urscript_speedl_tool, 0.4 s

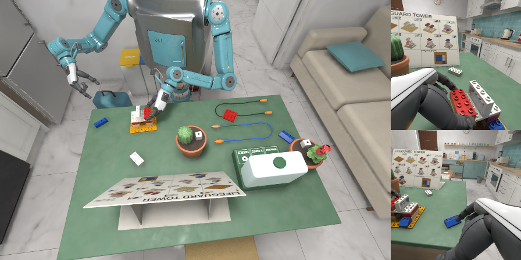R -493 646 623, 61 79 -9, -13 -1 -99, 53, tips 15 1 125, 15 93 126, 6 44 74. L -215 692 516, -69 71 -13, -16 2 99, 38, tips 21 -10 124, 19 -82 125, 6 -45 63. Base. Camera 756, 1 85 52, 100 -1 0

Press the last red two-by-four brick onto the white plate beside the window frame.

speedl(in_tool([0.000, 0.000, 0.000, 0.00, 0.00, 0.00]), a=5) # right
rq_move(116) # right
set_thumb([0.000, 0.000, 0.000]) # right
set_index([0.000, 0.000, 0.000]) # right
set_middle([0.000, 0.000, 0.000]) # right
speedl(in_tool([0.023, 0.000, -0.011, 0.00, 0.00, 0.00]), a=5) # left
rq_move(151) # left
set_thumb([0.006, 0.097, 0.023]) # left
set_index([0.000, -0.096, 0.025]) # left
set_middle([0.000, 0.000, 0.000]) # left
set_base([0.000, 0.000, 0.000])
